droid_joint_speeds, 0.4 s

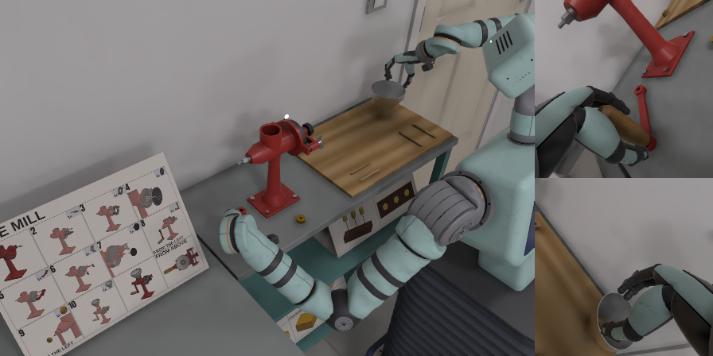R joints 105 82 -82 121 -133 72 -137, 542 -207 1002, 10 -1 -100, 98 16 9, 44, tips 12 11 104, 20 68 105, 5 67 105. L joints 19 32 46 106 102 -118 1, 454 472 864, 20 -9 -97, -88 41 -22, 48, tips 13 -8 104, 20 -70 105, 5 -69 105. Torso joints 180. Base. Camera -228 931 1779, 58 -47 -67, -63 -77 0

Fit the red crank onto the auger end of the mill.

[0.00, 0.00, 0.00, 0.00, 0.00, 0.00, 0.00, 0.46, 0.000, 0.000, 0.000, 0.000, 0.000, 0.000, 0.000, 0.000, 0.000, -0.02, -0.26, 0.02, 0.37, -0.68, 0.18, 0.39, 0.40, 0.000, 0.000, 0.000, 0.000, 0.000, 0.000, 0.000, 0.000, 0.000, 0.000, 0.000, 0.000, 0.000]
